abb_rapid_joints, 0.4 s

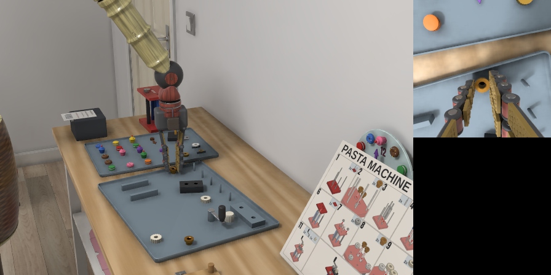R joints 21 35 35 76 0 32 91, 611 -225 35, 1 0 -100, 93 -37 1, 21. Torso joints 311. Base. Camera -209 -1566 745, 54 76 -37, 81 -58 -1
MoveAbsJ [21.3,35.4,35.3,76.3,0.2,32.3,90.6], vmax, fine, tool0;
g_MoveTo 21.4;
Set_torso [311.2];
Set_base [0.0,0.0,0.0];

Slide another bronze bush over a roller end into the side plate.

MoveAbsJ [20.9,33.1,34.8,77.5,0.2,33.9,91.0], vmax, fine, tool0;
g_MoveTo 17.8;
Set_base [0.1,0.0,0.0];
